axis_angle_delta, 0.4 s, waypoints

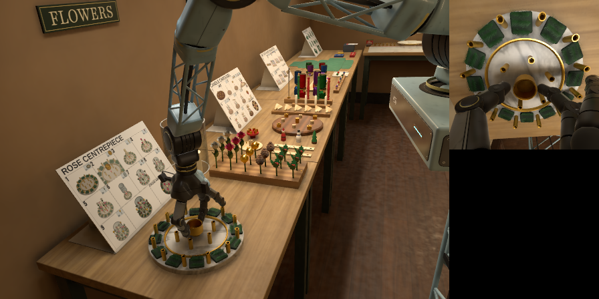R 702 2 69, 0 -1 -100, -32 -95 0, 53, tips 0 -40 176, 30 119 162, 0 37 178, -30 119 162. Camera 377 817 692, 23 -88 -41, -97 -22 -7

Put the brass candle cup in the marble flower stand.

position: 0.0 0.3 0.1; rotation: 0.00 0.01 1.00 47.0; gripper: 5.3; thumb: 0.0 0.0 0.0; index: 0.0 0.6 -0.5; middle: 0.0 -0.1 0.0; ring: 0.0 0.5 -0.4
